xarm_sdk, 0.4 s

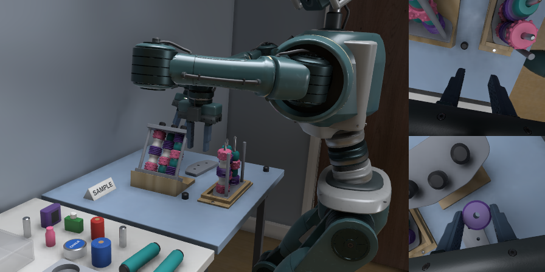R 488 -116 145, 16 40 -90, 92 -38 0, 40. L 339 86 172, 1 0 -100, -100 8 -1, 37. Base. Camera -58 1092 510, 34 -90 -28, -93 -36 4
right.set_servo_cartesian([487.5, -115.6, 145.5, 180.0, -25.4, 67.6])
right.set_gripper_position(312)
left.set_servo_cartesian([338.9, 86.2, 172.4, -179.3, 0.1, -94.7])
left.set_gripper_position(288)
base.move(0.0, 0.0, 0.0)

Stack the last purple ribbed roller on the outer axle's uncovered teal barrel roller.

right.set_servo_cartesian([400.3, -91.1, 184.6, 179.9, -24.9, 77.2])
right.set_gripper_position(208)
left.set_servo_cartesian([365.7, 120.2, 163.1, -179.3, 0.1, -94.2])
left.set_gripper_position(265)
base.move(-0.2, -0.2, 0.0)
